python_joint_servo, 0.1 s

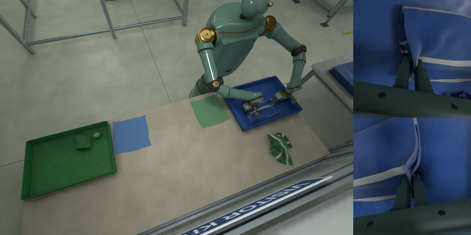R joints 69 8 -81 72 95 -90 89, 497 28 31, -1 21 -98, -1 -98 -20, 8. L joints 69 49 -80 89 105 -83 61, 497 254 32, 0 -21 -98, -1 -98 21, 10. Torso joints 332. Base. Camera 881 -745 1094, -42 18 -89, 33 94 4
right.servo_j([1.208, 0.142, -1.410, 1.257, 1.653, -1.573, 1.549])
right.gripper.move(0.008)
left.servo_j([1.197, 0.854, -1.404, 1.551, 1.835, -1.443, 1.060])
left.gripper.move(0.010)
torso.move(0.332)
base.move(0.000, 0.000, 0.000)

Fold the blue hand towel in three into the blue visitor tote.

right.servo_j([1.205, 0.140, -1.413, 1.256, 1.648, -1.570, 1.547])
right.gripper.move(0.005)
left.servo_j([1.191, 0.852, -1.405, 1.550, 1.828, -1.438, 1.061])
left.gripper.move(0.007)
